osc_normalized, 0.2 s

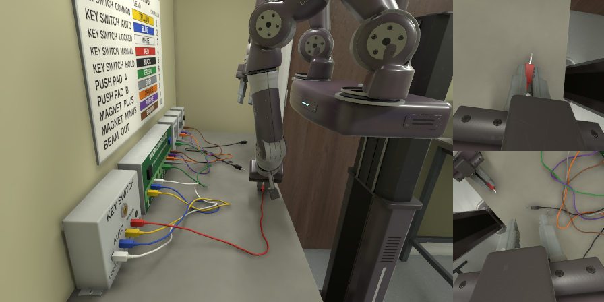R 280 -188 258, 17 34 -92, 86 -50 -2, 31. L 225 -9 18, -5 -58 -81, -100 7 1, 11. Base. Camera 364 727 419, -2 -93 -36, -100 1 4

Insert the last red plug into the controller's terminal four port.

[0.000, 0.000, 0.000, 0.000, 0.000, 0.000, 0.34, 0.056, 0.002, 0.205, 0.002, 0.002, 0.084, 1.00, 0.000, 0.000, 0.000]
